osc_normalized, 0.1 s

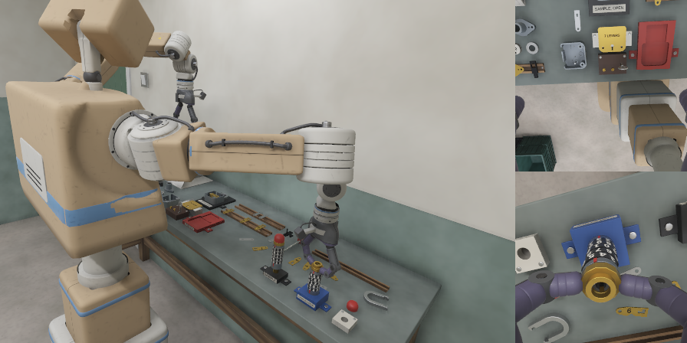R 359 -450 92, 0 0 -100, 28 96 0, 24, tips 0 -21 129, 0 20 130. L 400 204 327, 0 0 -100, 0 -100 0, 126, tips 0 75 146, 0 -74 147. Base. Camera -252 -782 569, 70 64 -32, 69 -72 7

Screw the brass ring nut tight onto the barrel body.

[0.002, 0.001, -0.001, 0.000, 0.000, 0.000, 0.90, 0.000, 0.000, 0.000, 0.000, 0.000, 0.000, 0.000, 0.000, 0.000, 0.000, 0.000, 0.000, -1.00, 0.000, 0.000, 0.000, 0.000, 0.000, 0.000, 0.000, 0.000, 0.000]
